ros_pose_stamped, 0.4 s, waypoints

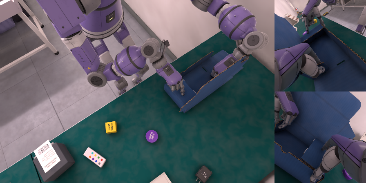R 476 33 78, 24 1 -97, 97 4 24, 59, tips 14 -4 125, 13 96 126, 6 44 68, -10 42 61. L 544 238 43, -4 0 -100, 6 100 0, 0, tips 18 -42 122, 17 -53 123, 6 -45 63, -10 -43 56. Base. Camera 674 -244 830, -36 16 -92, 61 79 -10
right_pose: {position: {x: 0.4760, y: 0.0335, z: 0.0780}, orientation: {x: 0.689, y: 0.714, z: 0.088, w: 0.087}}
right_gripper: {position: 0.0594}
right_thumb: {thumb_x: 0.0143, thumb_y: -0.0044, thumb_z: 0.1252}
right_index: {index_x: 0.0126, index_y: 0.0962, index_z: 0.1262}
right_middle: {middle_x: 0.0063, middle_y: 0.0437, middle_z: 0.0681}
right_ring: {ring_x: -0.0099, ring_y: 0.0415, ring_z: 0.0608}
left_pose: {position: {x: 0.5437, y: 0.2375, z: 0.0429}, orientation: {x: -0.030, y: -0.999, z: -0.001, w: 0.022}}
left_gripper: {position: 0.0000}
left_thumb: {thumb_x: 0.0177, thumb_y: -0.0418, thumb_z: 0.1224}
left_index: {index_x: 0.0167, index_y: -0.0532, index_z: 0.1234}
left_middle: {middle_x: 0.0065, middle_y: -0.0452, middle_z: 0.0627}
left_ring: {ring_x: -0.0099, ring_y: -0.0431, ring_z: 0.0556}
base: {forward: 0.0000, left: 0.0000, turn_left: 0.000}

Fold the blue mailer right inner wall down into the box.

right_pose: {position: {x: 0.4781, y: 0.0341, z: 0.0664}, orientation: {x: 0.680, y: 0.730, z: 0.052, w: 0.046}}
right_gripper: {position: 0.0453}
right_thumb: {thumb_x: 0.0154, thumb_y: -0.0007, thumb_z: 0.1261}
right_index: {index_x: 0.0150, index_y: 0.0942, index_z: 0.1272}
right_middle: {middle_x: 0.0063, middle_y: 0.0447, middle_z: 0.0651}
right_ring: {ring_x: -0.0099, ring_y: 0.0423, ring_z: 0.0578}
left_pose: {position: {x: 0.5461, y: 0.2353, z: 0.0445}, orientation: {x: -0.026, y: -1.000, z: 0.002, w: -0.017}}
left_thumb: {thumb_x: 0.0187, thumb_y: -0.0651, thumb_z: 0.1111}
left_index: {index_x: 0.0217, index_y: -0.0303, index_z: 0.1114}
left_middle: {middle_x: 0.0064, middle_y: -0.0446, middle_z: 0.0634}
left_ring: {ring_x: -0.0099, ring_y: -0.0432, ring_z: 0.0556}
base: {forward: 0.0001, left: 0.0000, turn_left: 0.000}
